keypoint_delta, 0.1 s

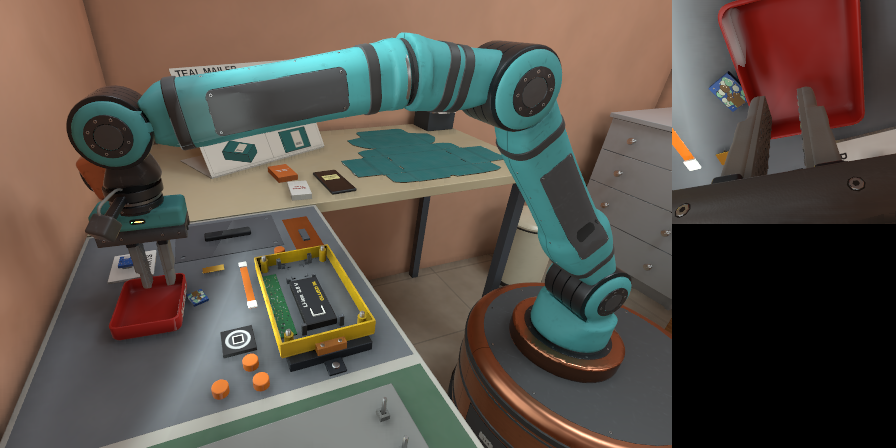R -258 344 441, 1 100 0, -97 1 -26, 21. Base. Camera 395, 1 49 87, 100 -2 0

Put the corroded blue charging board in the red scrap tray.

R510497503516499492484499508
